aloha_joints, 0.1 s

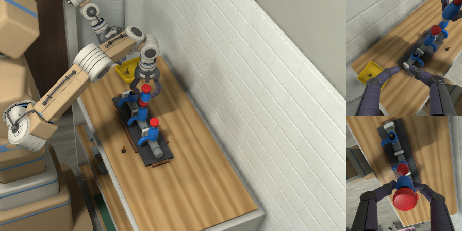R joints 135 -9 -146 63 -47 62 -172, 493 -130 228, 0 0 -100, 93 -38 0, 31, tips 0 -24 145, 0 24 146. L joints 125 29 -109 110 -49 3 -139, 476 90 225, 41 -41 -82, -71 -71 0, 20, tips 0 18 146, 0 -18 146. Torso joints 392. Base. Camera -41 -1266 1512, 34 58 -74, 91 -41 10
[2.190, 0.514, -1.899, 1.921, -0.861, 0.058, -2.423, 0.16, 0.000, 0.018, 0.146, 0.000, -0.018, 0.146, 2.352, -0.155, -2.546, 1.106, -0.821, 1.085, -2.999, 0.24, 0.000, -0.024, 0.145, 0.000, 0.024, 0.146, 0.392, 0.000, 0.000, 0.000]

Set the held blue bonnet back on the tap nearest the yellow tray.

[2.190, 0.508, -1.898, 1.917, -0.862, 0.058, -2.420, 0.16, 0.000, 0.018, 0.146, 0.000, -0.018, 0.146, 2.353, -0.150, -2.546, 1.111, -0.820, 1.082, -3.001, 0.13, 0.000, 0.014, 0.125, 0.000, -0.028, 0.110, 0.392, 0.000, 0.047, 0.000]
